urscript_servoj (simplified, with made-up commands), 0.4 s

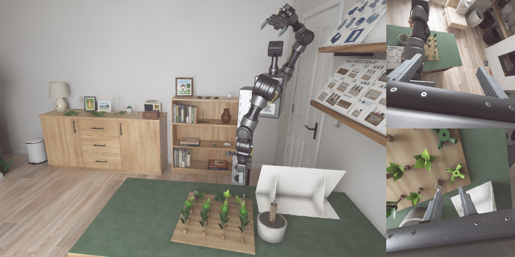R joints -18 106 -91 113 17 0 81, 8 -602 983, -3 11 -99, -11 99 11, 33. L joints 154 -6 -38 77 -58 44 159, 30 -175 1772, -32 -74 -59, -93 13 35, 110. Torso joints 931. Base. Camera 248 -1785 1627, -39 87 -29, 91 41 1
right: servoj([-0.3117, 1.8535, -1.5937, 1.9756, 0.3025, -0.0020, 1.4142])
right: rq_move(178)
left: servoj([2.6879, -0.1098, -0.6710, 1.3395, -1.0179, 0.7680, 2.7668])
left: rq_move(0)
set_torso([0.931])
set_base([0.000, 0.000, 0.0000])

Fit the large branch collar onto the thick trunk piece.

right: servoj([-0.3997, 1.6115, -1.7443, 1.9243, 0.5519, -0.2333, 0.7035])
set_base([0.000, 0.000, -0.0003])
